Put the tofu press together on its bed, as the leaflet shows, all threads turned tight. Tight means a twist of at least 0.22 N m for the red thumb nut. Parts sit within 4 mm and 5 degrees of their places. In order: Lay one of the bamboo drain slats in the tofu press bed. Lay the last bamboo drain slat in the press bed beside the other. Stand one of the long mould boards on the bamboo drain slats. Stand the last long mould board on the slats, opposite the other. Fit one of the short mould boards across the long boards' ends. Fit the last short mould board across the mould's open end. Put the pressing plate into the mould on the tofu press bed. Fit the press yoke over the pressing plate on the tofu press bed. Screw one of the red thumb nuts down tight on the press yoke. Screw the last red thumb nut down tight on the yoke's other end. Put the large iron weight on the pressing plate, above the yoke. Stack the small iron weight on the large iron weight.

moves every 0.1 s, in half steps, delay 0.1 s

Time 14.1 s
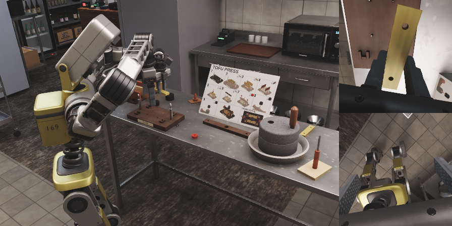C527 R475628536500600500527500404110e460587466 L479686689500600500575500566027e408625681

hold
hold
hold
hold
L496520501500496500500
L491540502500492500500
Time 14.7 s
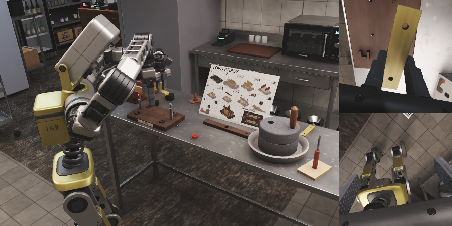C527 R475628536500600500527500404110e460586467 L479688688500600500575500567027e408626682

L487558505500490500500
L485564505500488500500
L485566505500488500500
L487562503500488500500
L489554504500490500500
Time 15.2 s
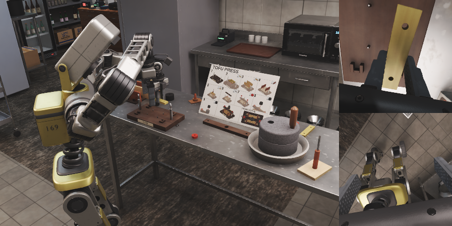C527 R475628536500600500527500404110e460586466 L475705690500600500567500574027e406631683

L489544504500490500500
L491534502500492500500
L493528503500494498500
L496516501
L498504500500500500500
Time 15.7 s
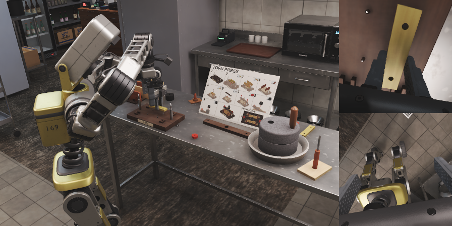C527 R475628536500600500527500404110e460586466 L473713690501600500562500578027e406634683

hold
hold
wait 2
L500502500
L500508500
L500512500
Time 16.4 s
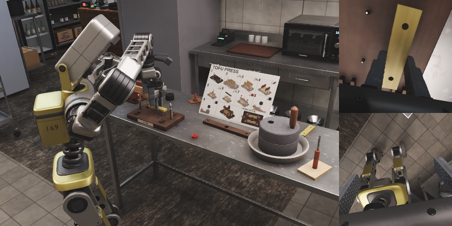C527 R475628536500600500527500404110e460586466 L473714690500600500562500578027e406634683

L502512500
L502512500
L500510500
L500510500
L500512500
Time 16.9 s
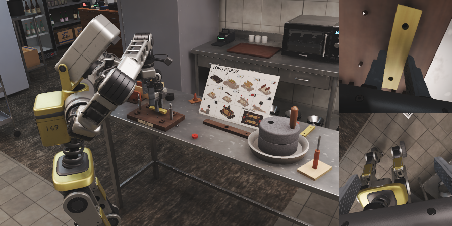C527 R475628536500600500527500404110e460586466 L474717690500600500562500578027e407635682

L500512500
L500512500
L500510498
L500508498
hold
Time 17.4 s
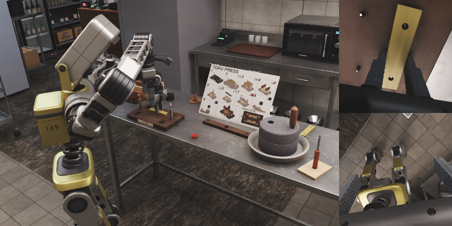C527 R475628536500600500527500404110e460586467 L474720690500600500562500578027e408636682

L500502500
hold
L500502500500500500521
hold
hold
hold
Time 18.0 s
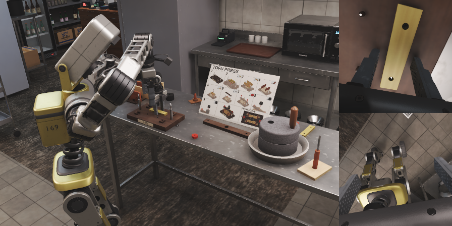C527 R475628536500600500527500404110e460587466 L474720690500600500562500578048e408637682

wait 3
Re500500500 L500486500e498488500
L500466500
L491450502500504500500
L478448506500508500500
L459446510500516500500
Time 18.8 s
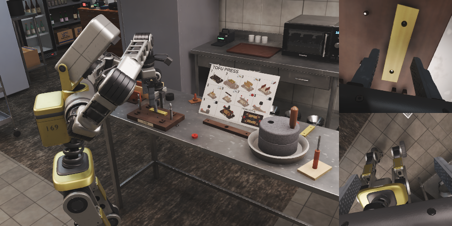C527 R475628536500600500527500404110e460586466 L472712691500600500564500577048e403633683

L440442514500524500500
L427440518500530500500
L425442519500530502500
L429446518500528502500
L435448517500526502500
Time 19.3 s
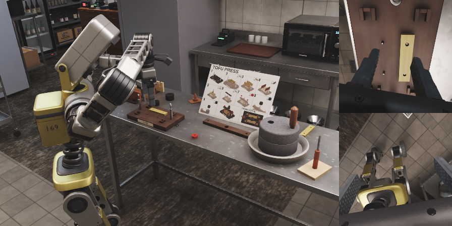C527 R475628536500600500527500404110e460587467 L455697695501600500580499560048e382633685

L442454515500524502500
L448460514500522502500
L457464511500518500500
L463470509500514500500
L474480507500510502500
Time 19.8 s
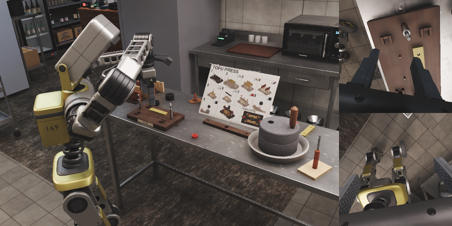C527 R475628536500600500527500404110e460587466 L441685699501600500591499542048e370637682

hold
hold
L500500500500500500500
hold
L500500500
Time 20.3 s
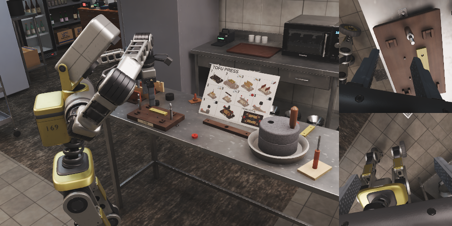C527 R475628536500600500527500404110e460586466 L438683700500600500592500539048e369637682

B505500495
B513500487
B523500478
L506502499 B531499470
B539498463
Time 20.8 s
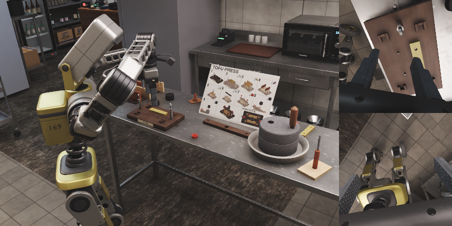C527 R480628534500600500522499403110e463586465 L452683699500600500594500535048e385637686

B545498456
B552498449
R502500498 B557497443
L502500498 B562497439
B565496436
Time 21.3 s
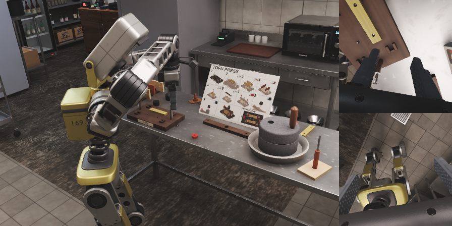C527 R502628522500600499504499400110e473587457 L505684690500600500599500517048e440637689

B568496433
B570495431
B570495431
B569495432
B566496434
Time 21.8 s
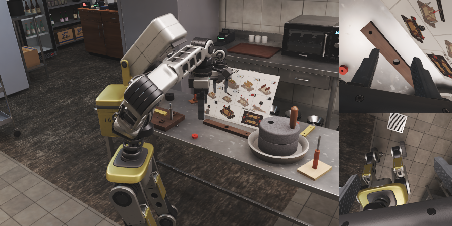C527 R528628500500600500478500402110e483587445 L574684661500600500600500491048e511637677

R498500500 B563497437
B560497441
B555497446
B549497452
B542498458
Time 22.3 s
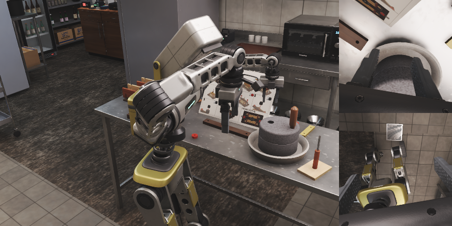C527 R545628476500600500457500410110e488587433 L626684623500600500595500469048e566637654

B535499466
B527500474
L497500504 B518500482
B509500490
R497500504 L497498504
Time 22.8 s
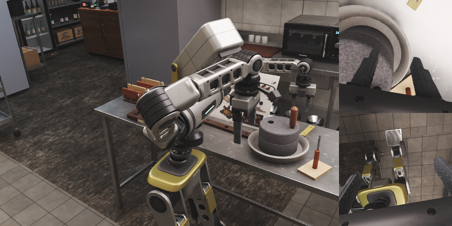C527 R551628464500600500448500415110e490587427 L647684601500600500591500459048e587637641

R499500504
hold
hold
hold
hold
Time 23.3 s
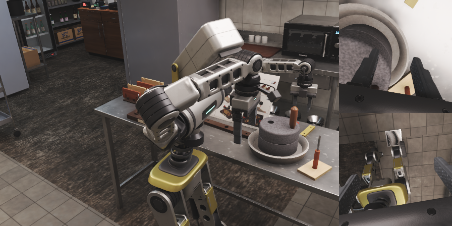C527 R551628464500600500447500415110e490587428 L646683602500600500591500459048e587637641

hold
L507514507500504500500
L515530517500510500500
L521542527500512500500
L526550532500514500500
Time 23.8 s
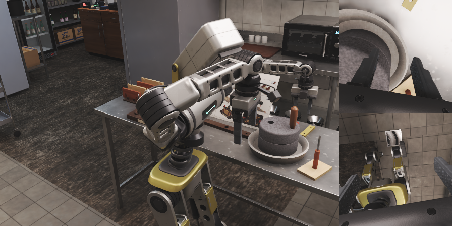C527 R551628464500600500447500415110e490587428 L649689605500600500589500454048e587637641

L530556535500518500500
L531560537500520500500
L530558535500518498500
L528554532500516498500
L525548530500514500500
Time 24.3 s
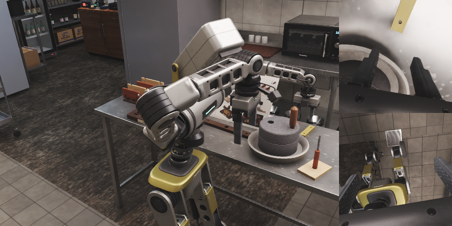C527 R551628464500600500447500415110e490587428 L657704614500600500580500440048e591637638

L521542527500514500500
L518536522500512498500
L516532520500510498500
L515526517500508500500
L510520512500506500500
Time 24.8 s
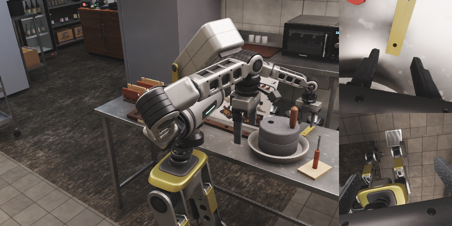C527 R551628464500600500447500415110e490587428 L662714620500600500573500431048e595637635

L505510505
hold
hold
L507512507
L514526513
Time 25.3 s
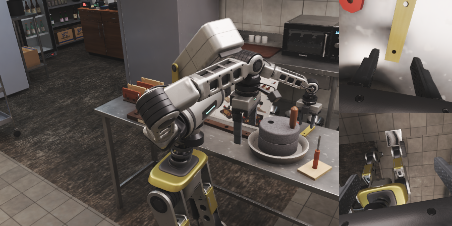C527 R551628464500600500447500415110e490587428 L664716622500600500572500430048e597637634

L513534515
L513536515
L510532512
L507524506
L504520503
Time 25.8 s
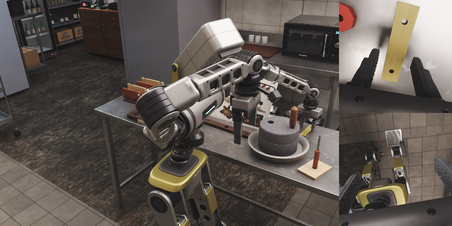C527 R551628464500600500447500415110e490587428 L667725625500600500572500430048e601639629

L502518502
L500510500
L500504500
hold
hold
L500500500500500500468
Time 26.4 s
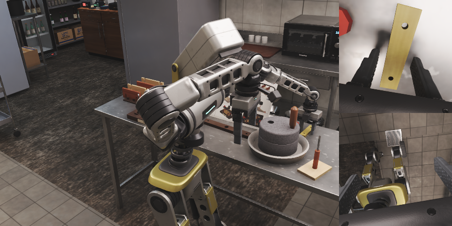C527 R551628464500600500447500415110e490587428 L667727625500600500572500430048e602640628

hold
hold
hold
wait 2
L500496500
L500478500500498500500
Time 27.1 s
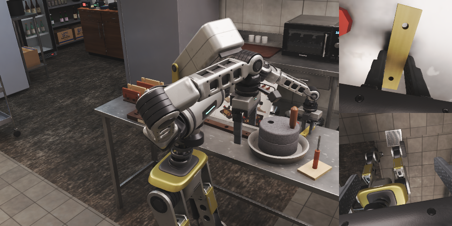C527 R551628464500600500447500415110e490587428 L667727625500600500572500431027e602640628

L500456500500496500500
L500438500500490500500
L500424500500486500500
L500410498500482500500
L498400498500480502500
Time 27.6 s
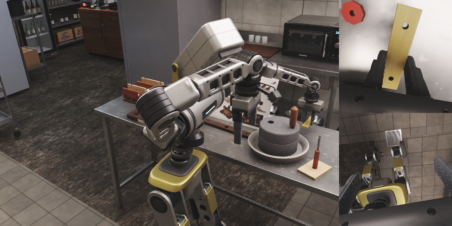C527 R551628464500600500447500415110e490587428 L667709625501600500579499438027e597636633

L497396493500478502500
L495398483500478500500
L492406460502478500500
L486420438502476500500
L482440419500472502500
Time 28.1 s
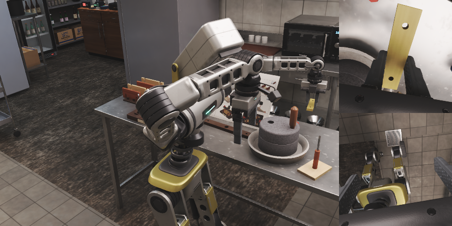C527 R551628464500600500447499415110e490587428 L665683617501600501590500456027e595634635

L481458406500470502500e511484488
L480474398500470500500e516482483
L479486396498470500500e518484481
L477494395498472502500
L477498395500476502500
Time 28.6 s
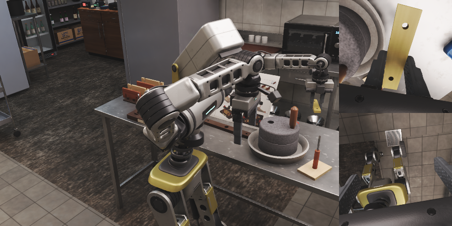C527 R551628464500600500447499415110e490587428 L659676590500600500598500483027e600630630

L477502395500478500500
L479502396498478500500
L478500397498478500500
L479500402500478500500e533476450
L480500408500480500500
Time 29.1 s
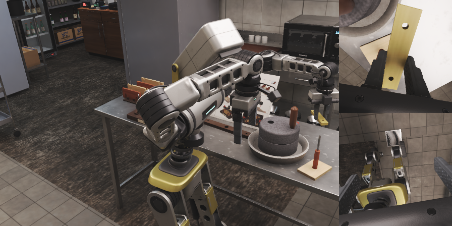C527 R551628464500600499448499415110e490587428 L652677562500600501600500503027e608625618

L483498417498482500500
L484500427498484500500
L487500436500486500500
L489500445500488500500
L491500455498492500500
